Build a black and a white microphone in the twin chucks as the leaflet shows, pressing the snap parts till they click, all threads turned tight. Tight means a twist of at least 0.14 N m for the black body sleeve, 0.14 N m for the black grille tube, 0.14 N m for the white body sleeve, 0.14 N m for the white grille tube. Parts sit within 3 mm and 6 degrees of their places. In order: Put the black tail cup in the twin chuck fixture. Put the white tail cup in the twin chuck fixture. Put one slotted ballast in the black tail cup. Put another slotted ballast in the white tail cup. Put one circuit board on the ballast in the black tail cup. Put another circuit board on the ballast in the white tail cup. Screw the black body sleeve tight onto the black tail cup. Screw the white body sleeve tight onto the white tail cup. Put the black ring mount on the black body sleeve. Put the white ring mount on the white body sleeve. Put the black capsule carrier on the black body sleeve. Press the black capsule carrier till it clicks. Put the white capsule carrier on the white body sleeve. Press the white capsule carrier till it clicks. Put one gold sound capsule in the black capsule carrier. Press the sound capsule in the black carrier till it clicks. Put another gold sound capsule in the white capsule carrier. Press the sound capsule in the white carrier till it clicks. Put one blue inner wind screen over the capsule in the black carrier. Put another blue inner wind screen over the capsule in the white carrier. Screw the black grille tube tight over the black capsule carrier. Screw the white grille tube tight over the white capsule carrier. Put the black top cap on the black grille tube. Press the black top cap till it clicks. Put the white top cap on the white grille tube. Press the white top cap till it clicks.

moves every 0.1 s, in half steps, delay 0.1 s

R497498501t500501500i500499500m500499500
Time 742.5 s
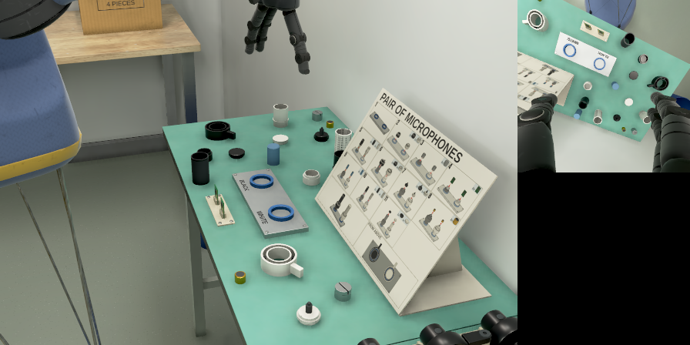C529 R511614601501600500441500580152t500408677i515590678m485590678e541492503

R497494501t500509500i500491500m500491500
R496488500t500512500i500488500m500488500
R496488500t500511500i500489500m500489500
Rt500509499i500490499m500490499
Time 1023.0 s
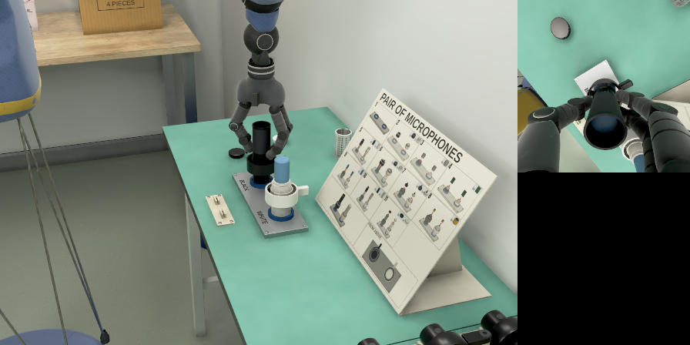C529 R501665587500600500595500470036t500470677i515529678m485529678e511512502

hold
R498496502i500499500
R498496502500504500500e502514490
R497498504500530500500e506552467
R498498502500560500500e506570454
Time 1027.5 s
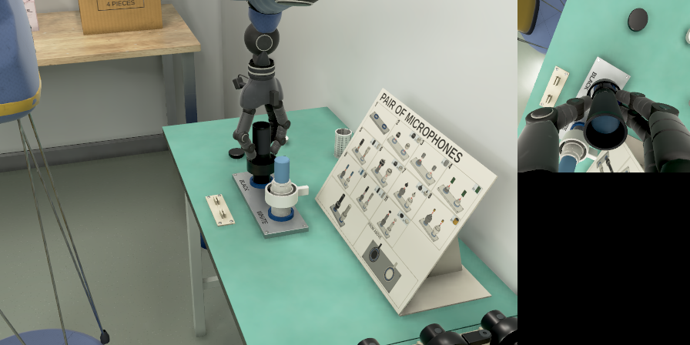C529 R501666587500600500573500568039t500468677i515530678m485531679e511542487

hold
Rt500499500
R498498502500498500500
R498498500500468500500
R498496500500430498500e500488500
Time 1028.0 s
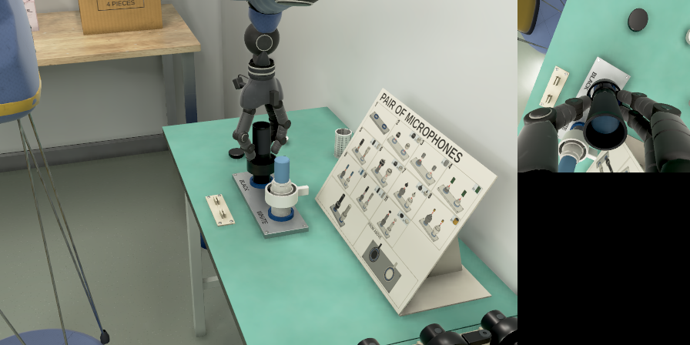C529 R501666587500600500571500571043t500467677i515532678m485532679e511542487

R498496500500408498500
R498496500500404500500e500486500
R498498502500404500500
R500496502500404500500e501482506
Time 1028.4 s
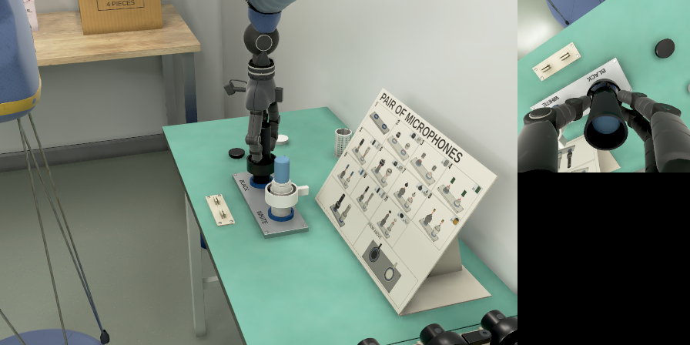C529 R501666586500600500511500599043t500467677i515532678m485532679e512538488

R500496502500404500500
R500496502502406500500e499482504
R498498502500406500500
R498496502500404500500
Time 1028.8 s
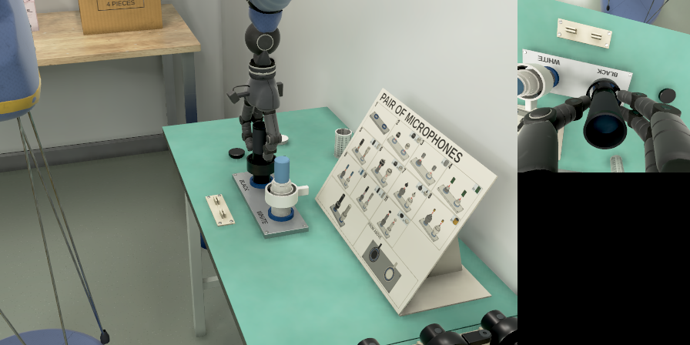C529 R502666586500600500442500582043t500467677i515532678m485532679e512533490

R498498502500404500500e500488502
R500498502502404500500e499482508
R499496504502404500500
R498494502500406498500
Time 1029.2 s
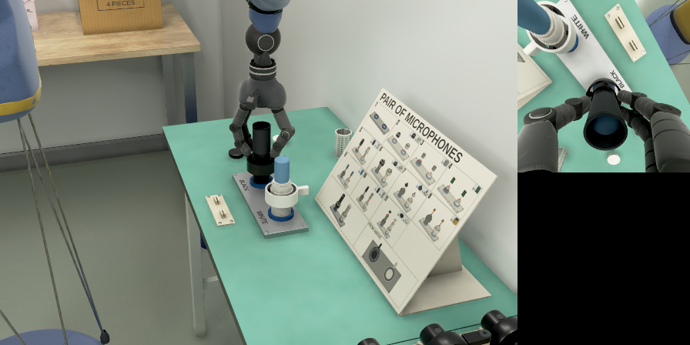C529 R502666587500600500402500522043t500467677i515532678m485532679e512529492

R496498501500406498500e500482512
R497498504500406500500
R497496504500404500500
R496498501502404500500e499482508
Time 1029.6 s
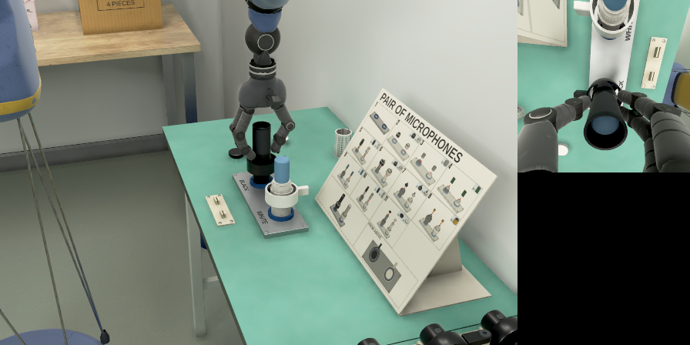C529 R502666587500600500412500452043t500467677i515532678m485532679e512525494

R496498501502404500500
R498496502500406500500
R496496501500406500500e498482510
R495496503502404500500
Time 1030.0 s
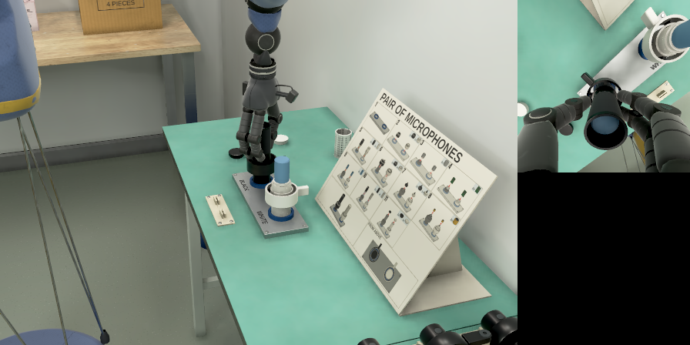C529 R502666587500600500466500406043t500467677i515532678m485532679e512520497

R496498501502406500500e498482512
R496496499500406498500
R496498501500404498500
R496498501500404500500e498480512
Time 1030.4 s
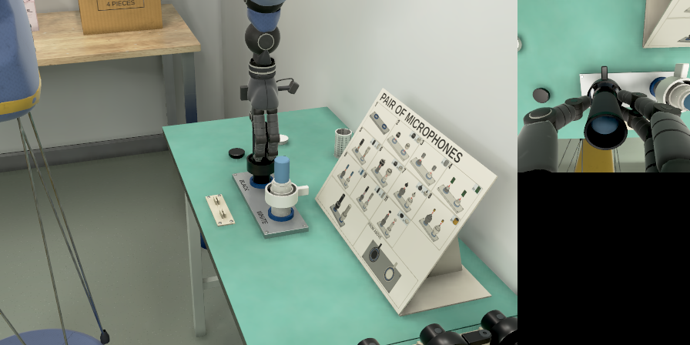C529 R501666587500600500537500407043t500467677i515532678m485532679e511516500

R496496499502406500500
R496496499502406500500e496480513
R498498500500412500500
R498496502500446500500
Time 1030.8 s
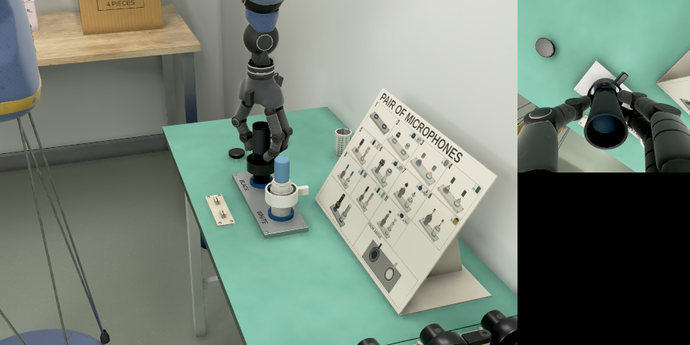C529 R501666587500600500589500455043t500467677i515532678m485532679e511510504

R498498502500480500500
R498498500
hold
Rt500504500i500495500m500495500
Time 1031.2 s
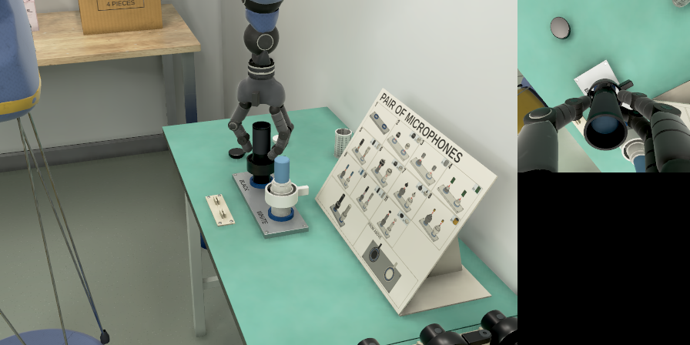C529 R501666587500600500595500470043t500467677i515532678m485532679e511510504

Rt500505500m500494500
Rt500505500i500495500m500494500e503518484
Rt500505500i500499500m500498499
Rt500501499i500498499m500497499
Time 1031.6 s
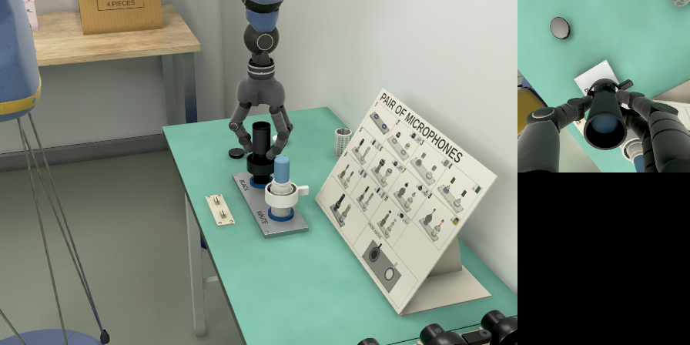C529 R501666587500600500595500470035t500471677i515529679m485529679e511512503

hold
hold
hold
R498496500500506500500e501514492
R498496502500530500500t500502500e506552467
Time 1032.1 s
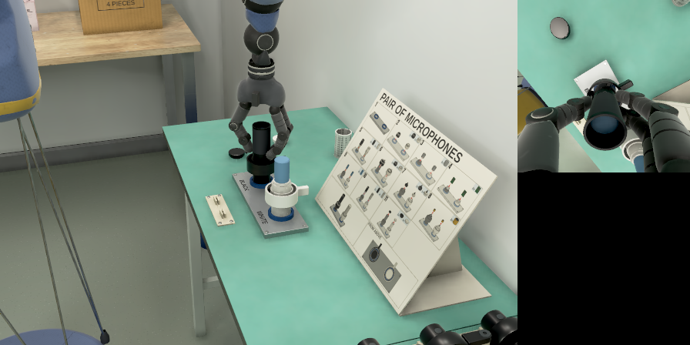C529 R501666587500600500595500468036t500470676i515528678m485528679e511512502

R498498502500556500500i500499500e507570452
R498500500500576500500
R498498502498590500500
R499498504498594500500
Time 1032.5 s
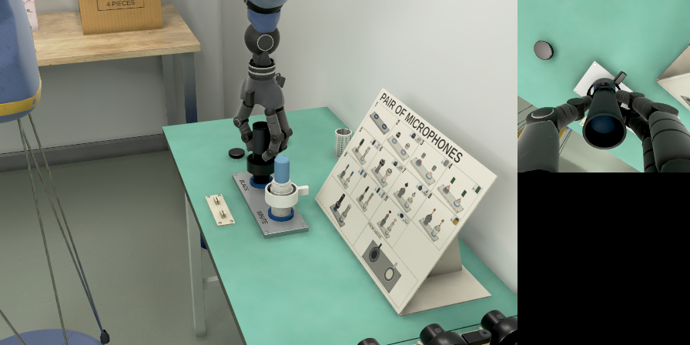C529 R501666587500600500565500424036t500470677i515528678m485528678e512523495

R499498504498594500500m500499500e502524490
R500498502500594500500
R500498500500594500500
R498500500498596500500m500497499e501522486
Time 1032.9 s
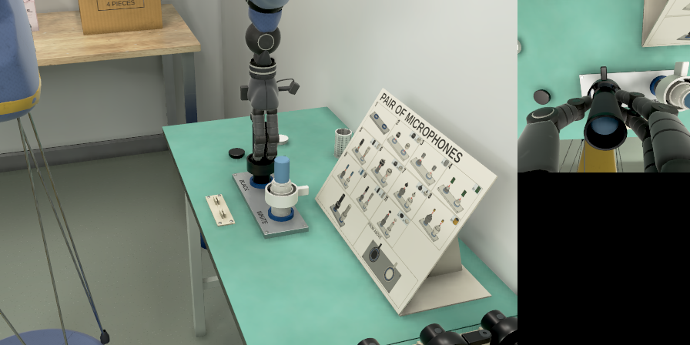C529 R502666587499600500499500400036t500470677i515528678m485529679e512528492

R498498502498594500500
R498498502498594500500e500522488
R500498500498592500500
R500498500498590500500e500518488
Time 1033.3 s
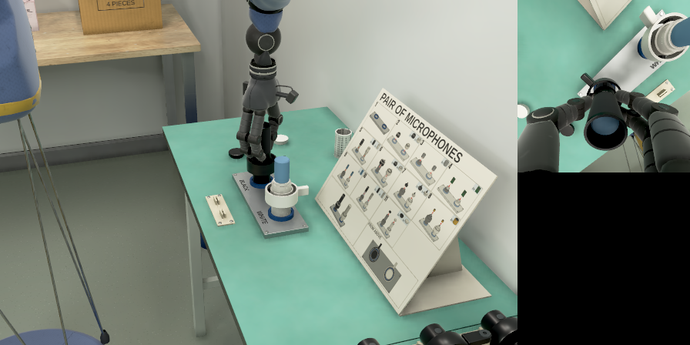C529 R502666587500600500434500425036t500470677i515528678m485528679e512532491

R498498500500580498500
R498498500500564498500
R498498500498546500500
R498496502498528500500
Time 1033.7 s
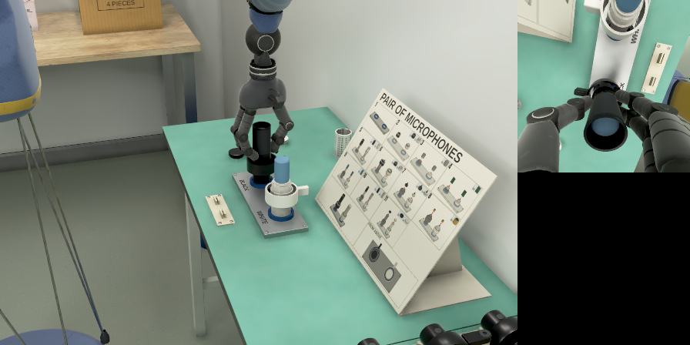C529 R502666587500600500406500466036t500470677i515528678m485529679e512535489

R497498504500514500500
R498498502
hold
hold
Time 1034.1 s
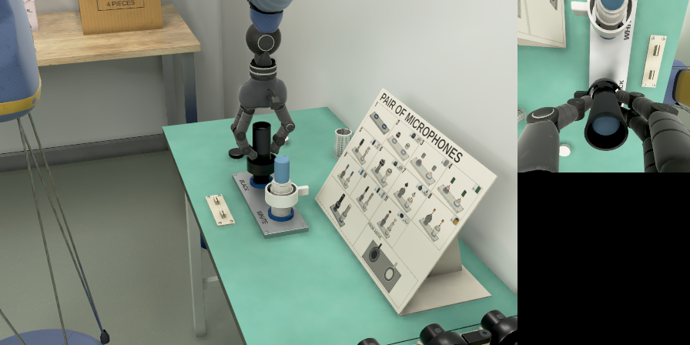C529 R502666587500600500404500471036t500470677i515529678m485529679e512536489

hold
Rt500501500m500499500
Rt500499500i500501500m500501500
Rt500498500i500502500m500502500
Rt500496500i500504500m500503500
Rm500503500
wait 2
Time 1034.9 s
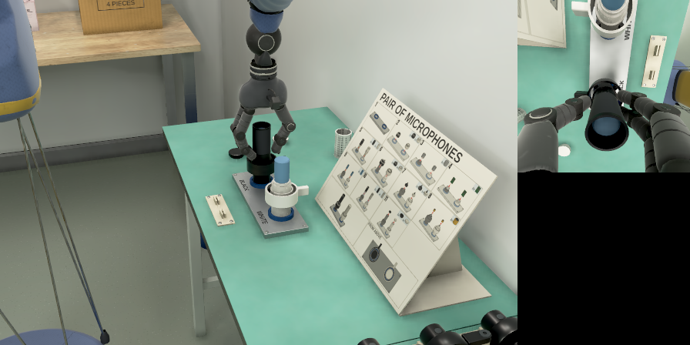C529 R502666587500600500404500471044t500466677i515532678m485533679e512536489

R498498502500498500500
R498498502500468500500m500499499e500490502
R495496503500428500500
R495494503500408500500
R498496502500404500500e501480506
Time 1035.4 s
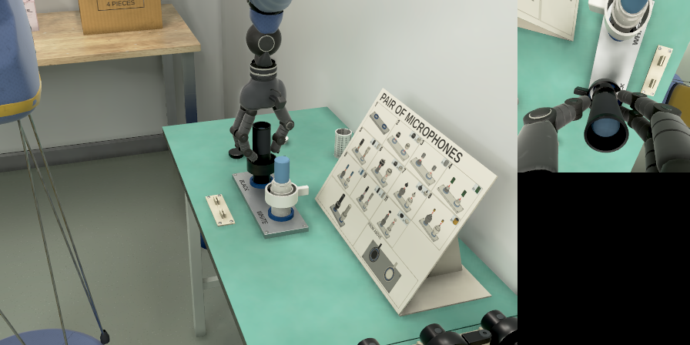C529 R502666587500600500420500440043t500466677i515532678m485532678e512533491

R496498501502404500500
R495496503502404498500
R496496501500402498500e500480510
R496496501500402500500
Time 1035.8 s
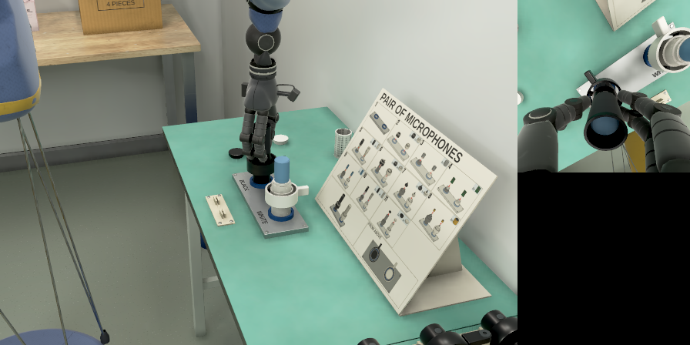C529 R502666587500600500481500402043t500466677i515532678m485532678e512528493

R496498501500402500500
R496498501502402500500e498482502
R496496499502404500500
R496496499500404500500
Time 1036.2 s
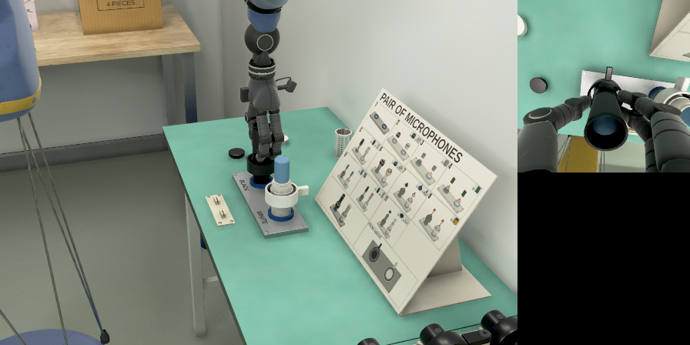C529 R501666587500600500553500415043t500466677i515532678m485532678e512524495

R496496499500404500500e500478512
R496498499500410500500
R498498502500444500500
R498498502500480500500
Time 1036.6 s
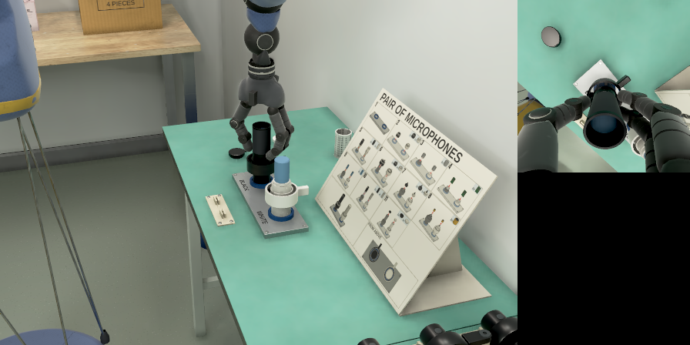C529 R501666587500600500594500467043t500466677i515532678m485532678e512520498

R498496500
hold
Rt500505500i500495500m500496500
hold
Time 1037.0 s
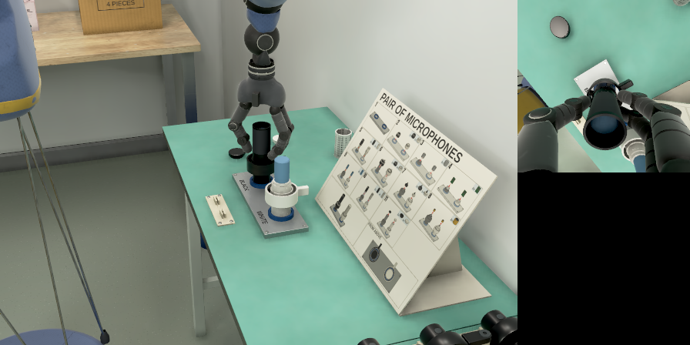C529 R501666587500600500595500470043t500466677i515532678m485532678e512520498

Rt500505500i500495500m500496500
Rt500502500i500495500m500496500
Ri500499499m500499500
Rt500502499i500499499
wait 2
Ri500498500
hold
R496496501500504500500
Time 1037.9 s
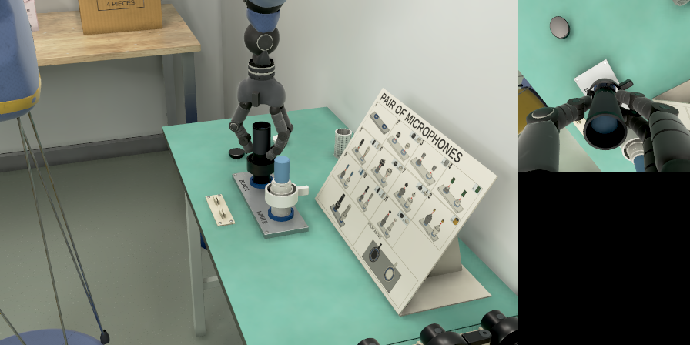C529 R501666587500600500595500470036t500470677i515529678m485528678e512520498

R496496501500524500500
R498498502500544500500
R498498502500550500500e500512490
R498498502500546500500
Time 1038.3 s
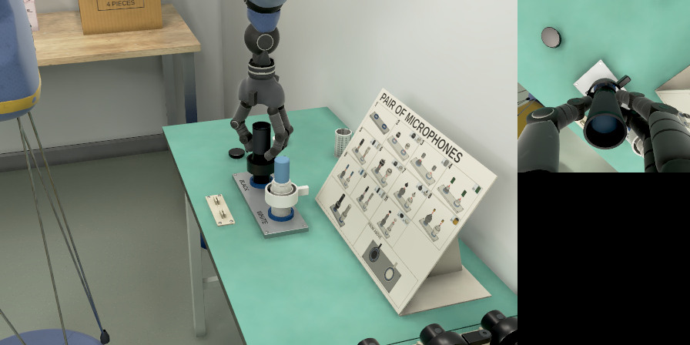C529 R501666587500600500584500446036t500470677i515528678m485529678e512521496

R498498502500534500500
R498498502500522500500
hold
R498496502498504498500
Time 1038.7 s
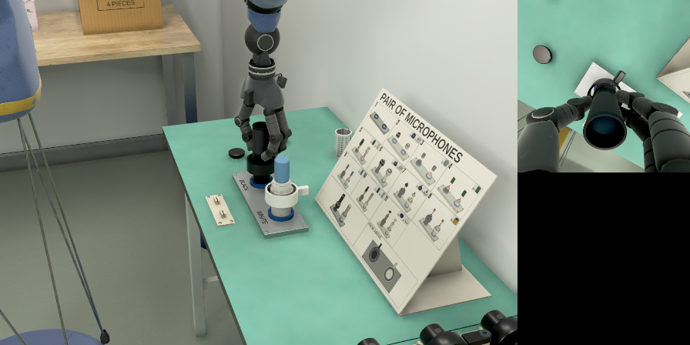C529 R501666587500600500573501431036t500470676i515529678m485529678e512523495

hold
R496498501500500500500
Rt500503499i500498499m500498499
Rt500506499i500495499m500495499
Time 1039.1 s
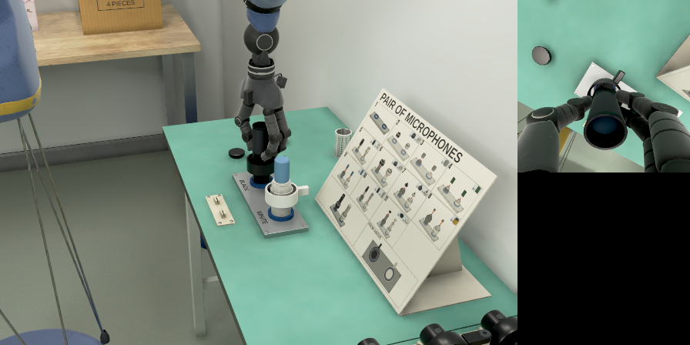C529 R501666587500600500572500431036t500470676i515529678m485529678e512523496

Rt500509498i500493498m500493498
hold
Ri500493498
hold
Rm500493498
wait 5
R498496502500502500500
R498496502500514500500
R498496502500526500500
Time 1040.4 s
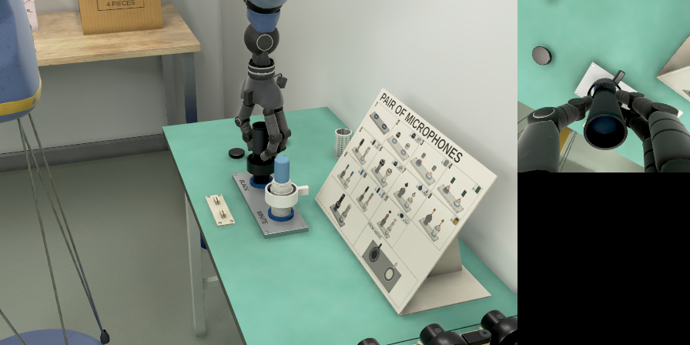C529 R501666587500600500571500430034t500472676i515528678m485528678e512523495

R498496500500532500500
R498496500498536500500
R498496502498538500500e501506496
R498498502500538500500
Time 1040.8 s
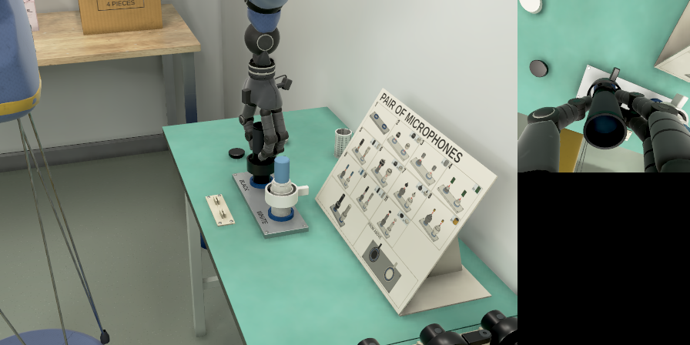C529 R501666587500600500551500414034t500471677i515528678m485527678e512525495

R498498502500536500500
R498498502500536500500
R498498502500536500500
R498498502498534500500
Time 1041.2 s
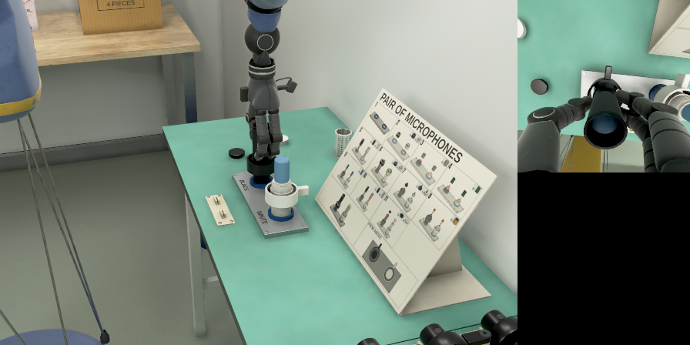C529 R501666587500600500526501404033t500471677i515528678m485527677e512527493

R498498502498532500500e502504502
R496496501500530500500
R496496501500520498500
hold
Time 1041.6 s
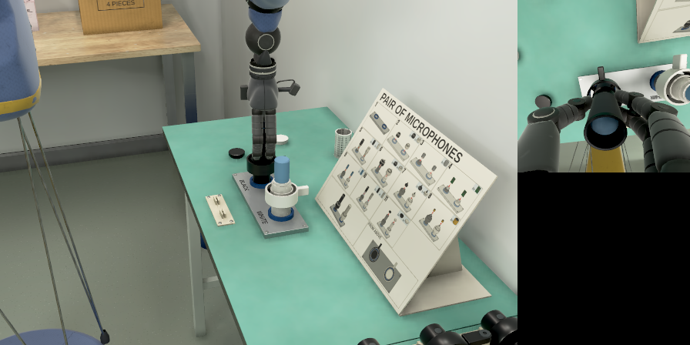C529 R502666587500600500504500400033t500471677i515527678m485528678e512527493

R496498501500502500500
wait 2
Rt500504499i500497500m500497500
Rt500499500i500499500m500500501
Rt500498500i500501500m500502500
Rt500497500i500503500m500503500
Rt500497500i500504500m500504500
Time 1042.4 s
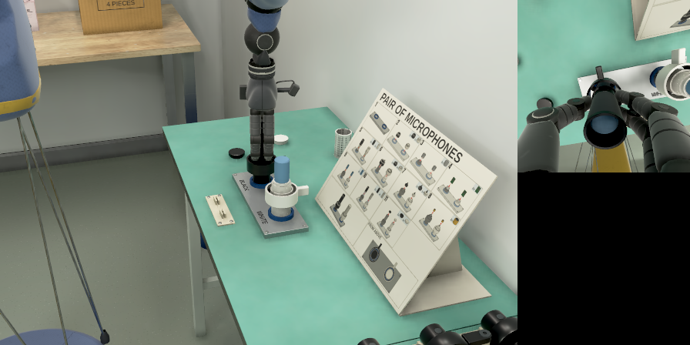C529 R501666587500600500503500400037t500469677i515528678m485529678e512527493

Rt500497500i500504500m500503500
R498496502t500497500
Rm500502500
Ri500501500
hold
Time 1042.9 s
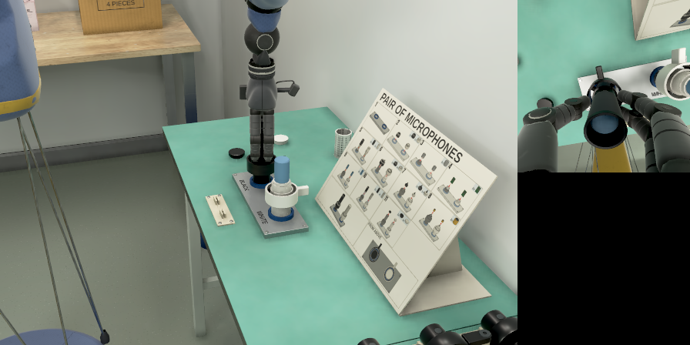C529 R501666587500600500502500400045t500465677i515533678m485533678e512527493

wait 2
R498480502t500492500i500508500m500508500
R498458502i500509500
R498438502m500507500
R500424502
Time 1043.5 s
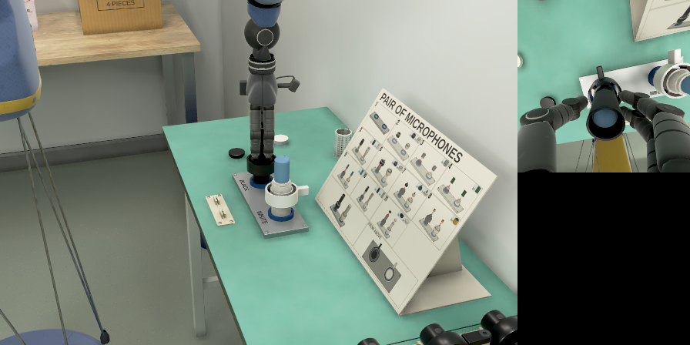C529 R501660587500600500502500400058t500459677i515540678m485539678e511523491

R511414508500506500500i500501500e488448490
R527418517498514500500
R558448539498520502500
R585482558500524502500
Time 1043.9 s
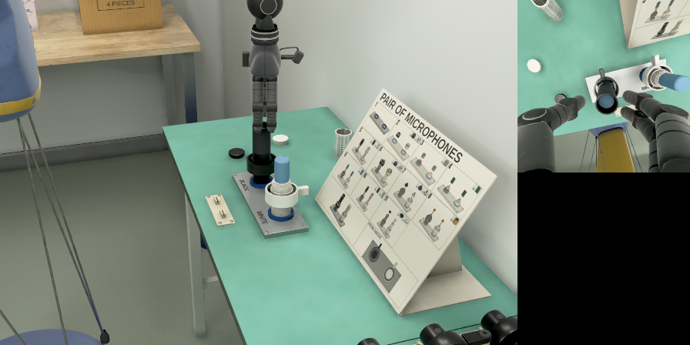C529 R506643590501600500495500400061t500457677i515541678m485541678e510513492

R593506568500528500500e513514563
R591514569500530498500e513520573
R587520571500530498500e513526575
R583526572500530498500
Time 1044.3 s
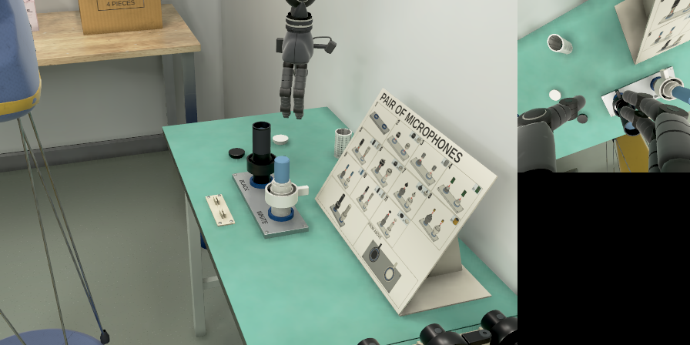C529 R527645604499600500474500403061t500457677i515541678m485541678e512517508

R581534571500532498500
R579544569501532496500
R572552564501530496500
R561556558501530496500
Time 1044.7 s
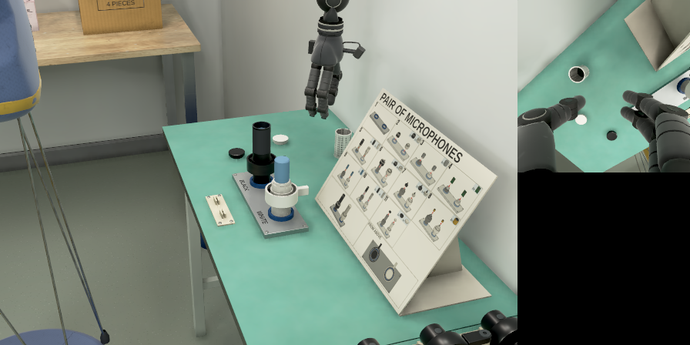C529 R545653619499600500453499412061t500457677i515541678m485541678e514527525

R547554545501528496500
R533548532501526496500
R521538518501522496500
R508530510500516498500
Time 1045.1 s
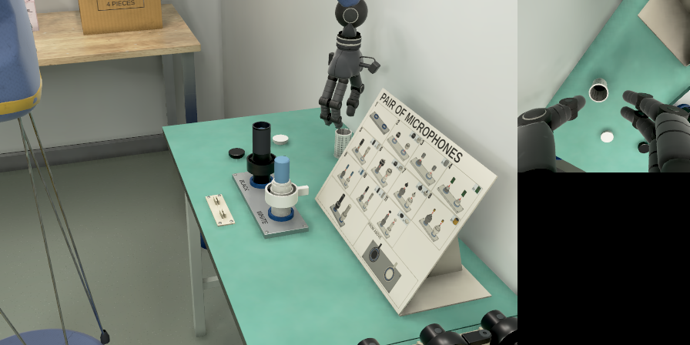C529 R555664628499600500436499424061t500457677i515541678m485541678e514537536

R503514505500510498500
R498504502
hold
hold
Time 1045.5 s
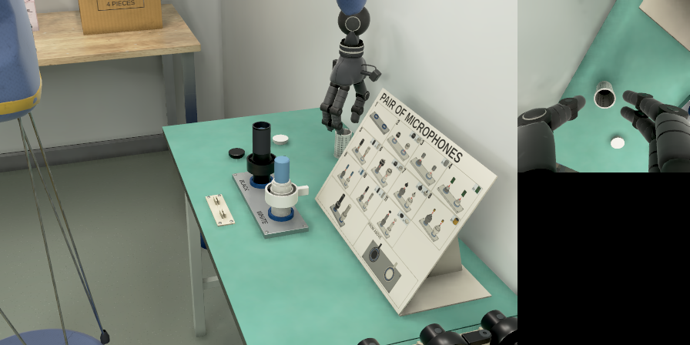C529 R556667629500600500431500428061t500457677i515541678m485541678e514539537

R496518501t500505500i500496500m500496500
R496542501i500495500m500495500
R496558501t500505500i500495500m500495500e495538517
R497562504t500506500i500495500m500495500e496540522
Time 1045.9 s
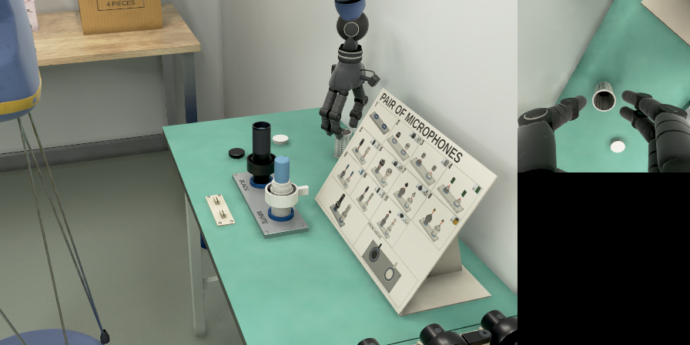C529 R556672629499600500431500428056t500460677i515539678m485539678e514542537

R496556501t500506500i500495500m500495500
R498544500t500506500i500495500m500495500
R496528499t500506500i500495500m500495500
R496514499t500506500i500495500m500495500
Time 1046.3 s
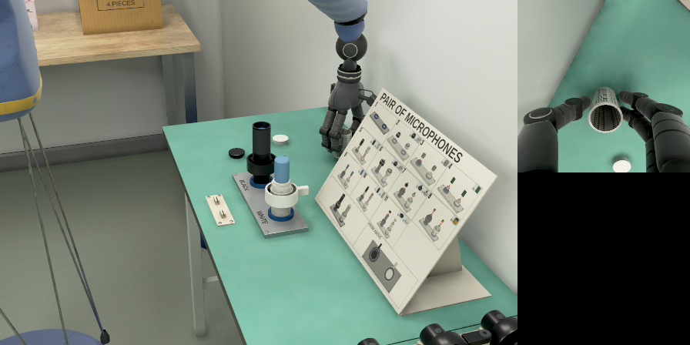C529 R556686629499600500431499428042t500468677i515533678m485532678e514550541

R498502502t500501500i500495500m500495500
Ri500495500m500495500
Rt500502499i500499500m500499500
Rt500507498i500499499m500499499
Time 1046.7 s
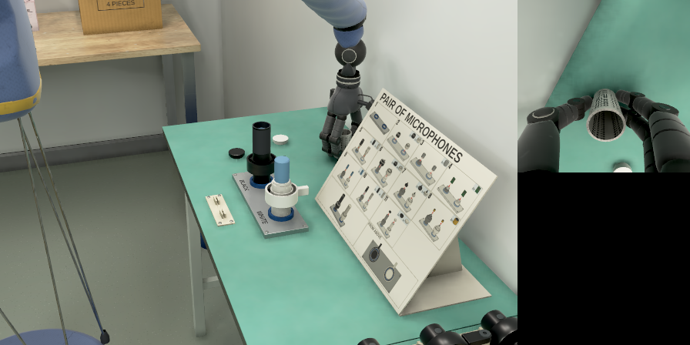C529 R556687629500600500431500428036t500469677i515528678m485528678e514550541

Rt500509498i500499499m500499499
Rt500507498i500497499m500497499
R498496500t500505499m500496499
R496486499500496500500
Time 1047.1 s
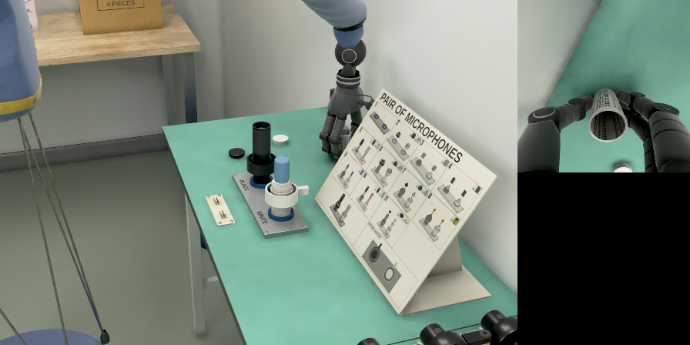C529 R556687629500600500431500428034t500472676i515530678m485529678e514550541

R495474495500492500500
R487462479500478498500
R478456464500462500500
R469452446500454500500
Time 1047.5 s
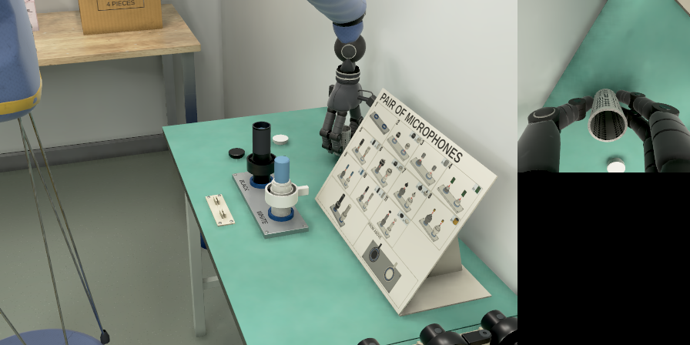C529 R554681626500600500441500420035t500472677i515529678m485529678e515543534

R461448432500452500500
R455446421500452502500
R452444416500452502500e498442422
R450446416500454502500e492438417
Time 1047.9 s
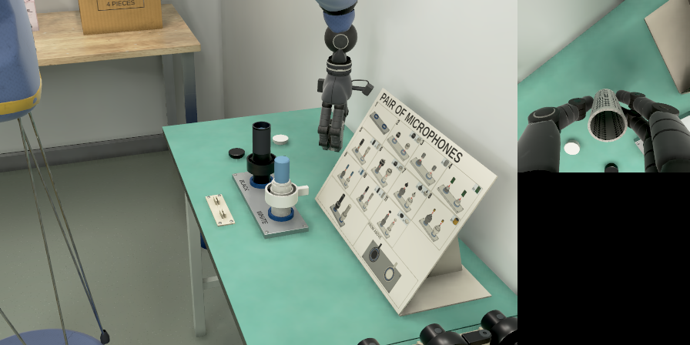C529 R546671610501600500473501404035t500472677i515529678m485529678e515530516

R450444416500454502500e489444417
R450448414498452502500
R451448412498452502500
R449452412498454502500
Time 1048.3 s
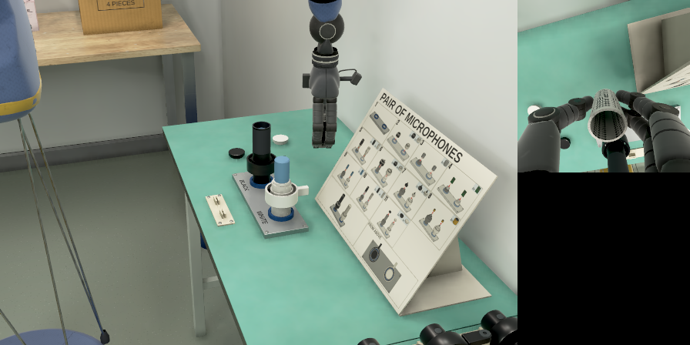C529 R535660591501600501509500400035t500472677i515529678m485529678e511518497

R448452414500454502500e476486396
R447454411500452502500e472498393
R447458409498452502500
R450462416498454502500
